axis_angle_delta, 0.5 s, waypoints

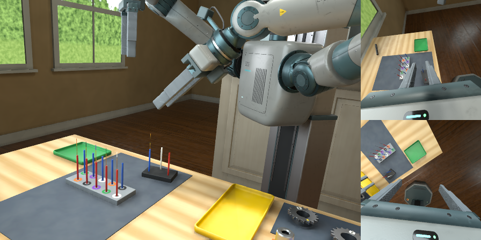R 601 36 299, 0 0 -100, 0 -100 0, 128. L 548 291 199, 50 -49 -71, -71 -71 -1, 32. Camera 717 913 323, -31 -92 -25, -95 30 7

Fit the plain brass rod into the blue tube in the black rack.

right position: 0.1 0.0 0.0; rotation: 0.65 -0.76 -0.03 0.1
left position: -0.4 0.4 1.7; rotation: 0.33 0.92 -0.23 0.3
